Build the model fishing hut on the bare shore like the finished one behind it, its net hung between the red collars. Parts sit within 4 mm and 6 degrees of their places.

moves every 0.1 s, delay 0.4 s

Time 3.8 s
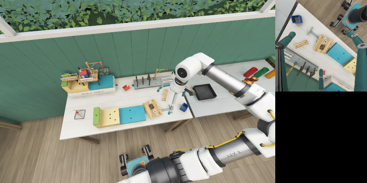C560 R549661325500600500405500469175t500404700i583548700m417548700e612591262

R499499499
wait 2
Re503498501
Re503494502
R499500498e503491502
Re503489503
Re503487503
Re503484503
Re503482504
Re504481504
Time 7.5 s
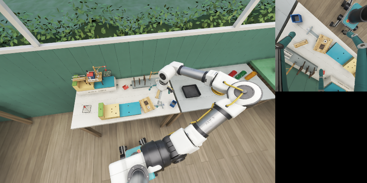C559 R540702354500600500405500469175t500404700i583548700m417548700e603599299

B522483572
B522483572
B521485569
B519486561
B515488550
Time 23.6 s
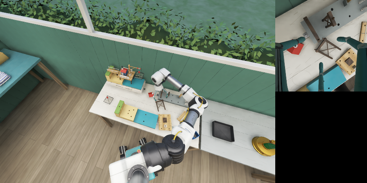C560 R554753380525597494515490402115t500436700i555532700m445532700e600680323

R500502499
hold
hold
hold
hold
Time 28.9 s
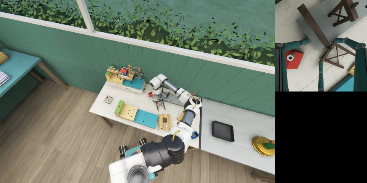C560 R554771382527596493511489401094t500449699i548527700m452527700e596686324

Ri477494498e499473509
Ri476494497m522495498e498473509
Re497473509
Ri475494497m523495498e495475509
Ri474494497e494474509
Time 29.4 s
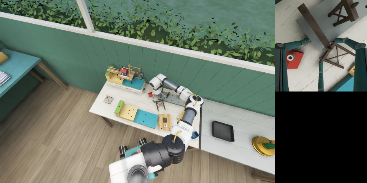C560 R554771382527596493511489401094t500449700i548527700m453526699e596677327

Rm524495498e493474509
Ri473494497e492474509
Rm525495498e492474508
R501497499502500499500i472493497e492475507
R501491497506500500500i471493497m526495498e503477499
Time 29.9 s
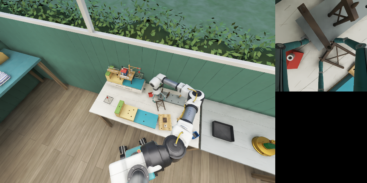C560 R554771382527596493511489401094t500449700i548526699m453526699e594667331

R500482495511500501500
R500473491517499502500i471494497m528495498
R500468488521498503500t500501500i470494497m528495497
R499466485523498504500m529495497
R498467484523497505500m530494497
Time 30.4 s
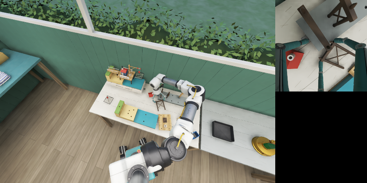C560 R555769381527596497511494401094t500448700i547526699m452526700e594657331

R498468482523497505500m531494497
R498470481523496505500i469495496m531494496
R498472479523495505500m532494496
R498473478523494505500m533494496
R498475477523494505500i468495496
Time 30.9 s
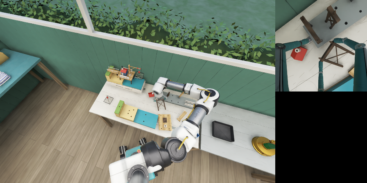C560 R554757379522594527514525404093t500448700i547525700m452526700e609652319

R499476476523493506500m534494495
R500478475522493507500m535494495
R500480475520493506500i467495496
R500485480515494505500m536494495
R499490486511496503500
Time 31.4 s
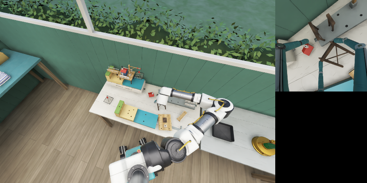C560 R553746373512582557518554418093t500448700i547525700m452526700e622655302

R500494491507497502500i466495495m537493494
R501495493506498502500i465495495e508508473
R515492493505499499500m538493494e512517455
R527490492505501497500e514538432
R524492491505501498500i464495495m539494494e508565418
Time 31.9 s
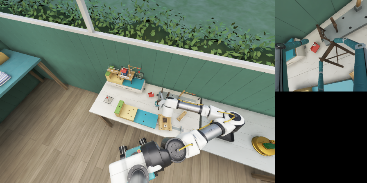C559 R552740367502569573519571432093t500448700i547526700m452526700e629659286

R504498491504499502500e494591421
R479501493504495506500i463495495m540493494e476610429
R474500495505494506500i463495494m540493493e457618427
R479496495506494506500i462495494m541493493e438618421
R488495493507495504500e423607421
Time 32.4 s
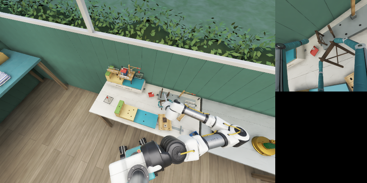C559 R560737365504564577520575437093t500448700i547526700m453526699e632674264

R494496492507496504500i461495494e435573432
R498496492507496503500m542493493e461533448
R500496492507496503500e487501461
R503496489509495504500i460495493e506477459
R506495484513493506500m543493493e516456450
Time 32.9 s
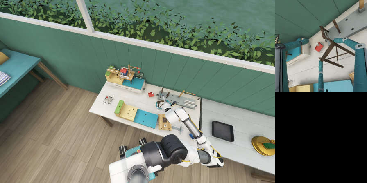C559 R553736363494558581519580444093t500448700i547526700m453526699e610718236

R508494479516491508500i459495493e521439444
R510493475518489510500
R512493476518488511500m544494493
R514494477518488511500
R514495479517488511500i458495493
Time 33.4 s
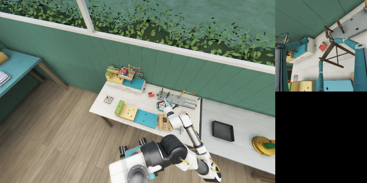C559 R554734359484546587518588457093t500448700i547526700m453526699e610710218

R513497482516490510500m545493493e530438514
R509497486513492508500e523456518
R506497492508495505500i457495493m546493492e512477514
R502497496e506489508
hold
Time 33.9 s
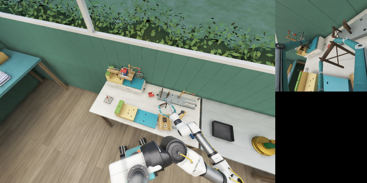C559 R558731350464522591510598480093t500448700i547526700m453526700e621681211

hold
Ri456495492
hold
hold
hold
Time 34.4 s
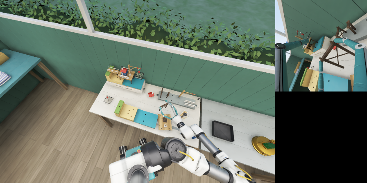C559 R559730348459514590506599488093t500448700i547526700m453527700e624675213

R498500501i455495492m546494492
R498500502
Rm547494492
Ri455494492
hold
R499499500i454494492
hold
R498498500
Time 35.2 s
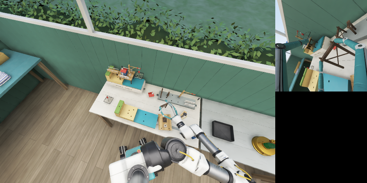C559 R559730348459514590506599487094t500448700i547527700m453527700e624676213

R494495498499498500500
R488492496498494499500
R479490492496489497500
R470490489494484496500
R463493486494480496500
R460495485494478496500
R458497484496476498500e516450569
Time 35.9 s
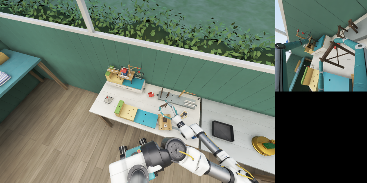C559 R556728347455516588508599486094t500448700i547527700m453527700e626671216

R457498484497476499500e511459569
R457500484499476501500e506471572
R457500484500476502500
R457502484502476504500i453495492
R457503484503476505500
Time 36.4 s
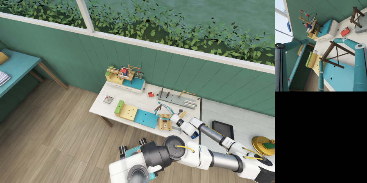C559 R540727340433524570517597483094t500448700i547527700m453527700e634651239

R458507484504477507500
R460511485504479507500
R470516489503485506500m547494492
R481518493502491504500i454493492
R491514496
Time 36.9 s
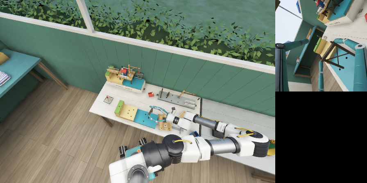C559 R522728332413519545517598491094t500448700i547528700m453527700e634648263

R496508497501498500500
hold
hold
Ri454492492
hold
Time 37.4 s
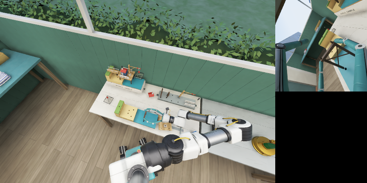C559 R514733328406513533512599496094t500448700i547528700m453527700e632655276

hold
hold
R500498499
R500498498
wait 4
R499502499
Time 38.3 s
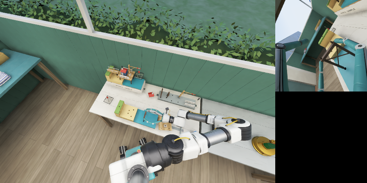C559 R514734328406513532512599496094t500448700i547528700m453527700e632655276

R499504498501500500500
R499506498i455492492
R499506498
R499507498501500500500i455491492
R499507499
R499507499
R500507499
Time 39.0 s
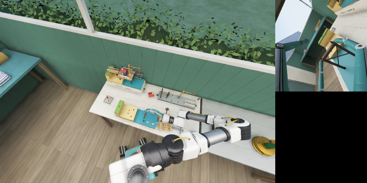C559 R514735328406513532512599497094t500448700i547528700m453528700e632656277

R499507499
R499507499
R499506499m546493492
hold
hold
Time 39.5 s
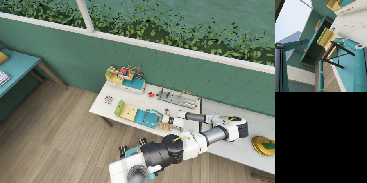C559 R514738328406512532512599497094t500448700i547527700m453528700e631658280

hold
Rt500497500i458493493m544495493
Rt500491500i463496495m539498495
Rt500489500i466498496m535500496
Ri467499496m534501496
